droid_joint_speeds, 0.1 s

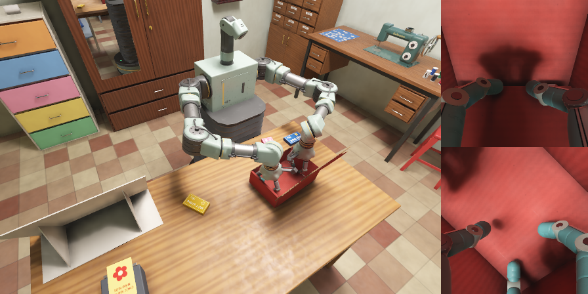R joints 95 28 -102 88 -98 82 -73, 532 -81 22, -5 26 -96, 26 -93 -27, 63, tips 0 -41 147, 35 21 146, -33 18 145. L joints 91 19 -92 85 -127 112 -117, 539 79 32, 0 5 -100, -83 -55 -3, 39, tips 0 25 147, 23 -12 147, -28 -16 146. Torso joints 224. Base. Camera 942 -612 876, -59 37 -71, 53 85 1

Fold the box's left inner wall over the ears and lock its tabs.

[0.00, 0.00, 0.00, 0.00, 0.00, 0.00, 0.00, 0.47, 0.000, 0.000, 0.000, 0.000, 0.000, 0.000, -0.001, 0.011, 0.010, 0.00, 0.04, 0.00, 0.02, 0.00, -0.01, -0.01, 0.80, 0.000, 0.030, 0.000, 0.036, -0.021, -0.005, 0.027, 0.008, 0.001, 0.000, 0.000, 0.000, 0.00]
